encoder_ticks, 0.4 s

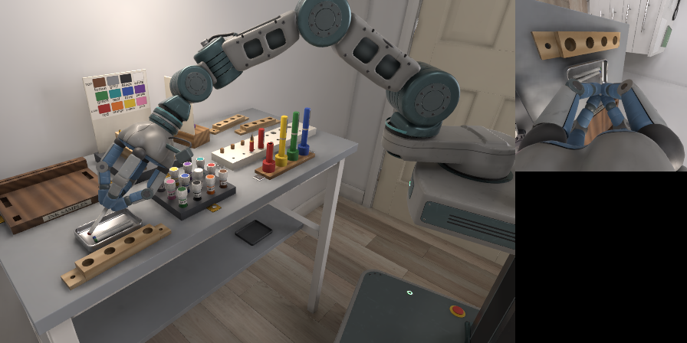R joints -27 -2 51 73 -34 16 19, 644 528 60, 17 71 -68, 80 31 52, 1, tips 0 -10 157, 9 0 157, 0 10 158, -11 0 157. Torso joints 499. Base. Camera 173 850 408, 41 -77 -48, -87 -49 4
1739,2024,2632,2884,1662,2232,2262,1,0,-10,157,9,0,157,0,10,158,-11,0,157,499,0,0,2048

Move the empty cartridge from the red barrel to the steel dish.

1739,2024,2632,2884,1662,2232,2262,21,0,-22,158,22,0,158,0,23,158,-24,0,157,499,0,0,2048
